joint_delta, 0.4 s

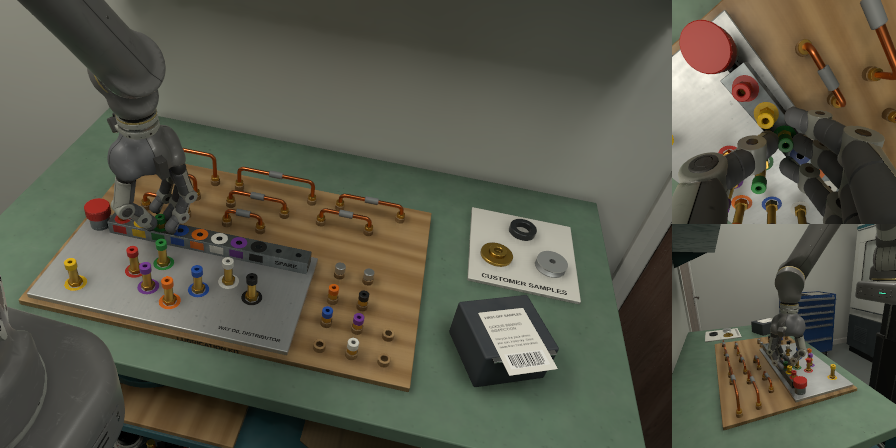R joints -38 49 -30 108 31 35 8, 573 113 75, 5 -4 -100, 82 -57 6, 12, tips 0 -17 176, 30 9 177, 0 18 178, -30 6 177. Torso joints 927. Base. Camera -120 -318 758, 75 13 -65, 26 -96 9

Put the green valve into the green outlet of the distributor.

R500500500500500500500510t500494500i500506500m500505500r500506500
